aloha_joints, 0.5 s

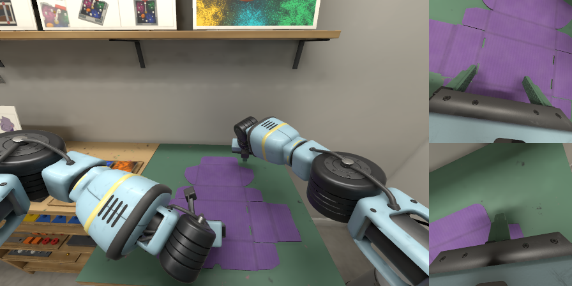R joints 116 -1 -101 29 82 -69 44, 750 -118 43, 34 -12 -93, -19 -98 6, 0. L joints 123 19 -110 129 49 -86 117, 434 49 44, 56 -1 -83, 0 -100 1, 100. Torso joints 386. Base. Head 2 34. Camera 211 4 488, 83 3 -56, 4 -100 0
[2.151, 0.330, -1.927, 2.252, 0.861, -1.507, 2.038, 0.91, 2.021, -0.017, -1.770, 0.502, 1.426, -1.201, 0.764, 0.00, 0.386, 0.000, 0.000, 0.000, 0.039, 0.590]

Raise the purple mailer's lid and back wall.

[2.109, 0.339, -1.961, 2.246, 0.799, -1.497, 2.046, 0.91, 1.985, -0.014, -1.768, 0.498, 1.410, -1.179, 0.766, 0.00, 0.386, 0.000, 0.000, 0.000, 0.038, 0.590]
